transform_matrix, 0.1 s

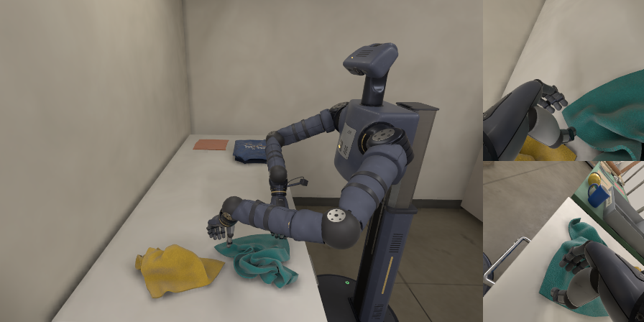R 353 127 842, 0 0 -100, -4 100 0, 40, tips 15 20 124, 21 75 125, 4 75 125, -13 75 121, -28 77 109. L 569 199 853, 0 0 -100, -51 86 0, 40, tips 15 -19 124, 21 -74 125, 4 -75 125, -12 -75 122, -27 -77 109. Base. Camera 479 995 1487, 4 -93 -38, -100 -4 0
right matrix: -0.999 -0.037 -0.005 0.353 -0.037 0.999 -0.003 0.127 0.005 -0.003 -1.000 0.842; gripper: 0.040; thumb: 0.015 0.020 0.124; index: 0.021 0.075 0.125; middle: 0.004 0.075 0.125; ring: -0.013 0.075 0.121; little: -0.028 0.077 0.109
left matrix: -0.861 -0.509 -0.001 0.569 -0.509 0.861 -0.001 0.199 0.001 0.000 -1.000 0.853; gripper: 0.040; thumb: 0.015 -0.019 0.124; index: 0.021 -0.074 0.125; middle: 0.004 -0.075 0.125; ring: -0.012 -0.075 0.122; little: -0.027 -0.077 0.109
base: 0.000 0.000 0.000

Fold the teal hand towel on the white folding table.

right matrix: -0.999 -0.036 -0.005 0.353 -0.036 0.999 -0.002 0.127 0.005 -0.002 -1.000 0.842; ring: -0.013 0.076 0.121; little: -0.027 0.077 0.109
left matrix: -0.860 -0.510 -0.001 0.570 -0.510 0.860 -0.001 0.200 0.001 0.000 -1.000 0.853
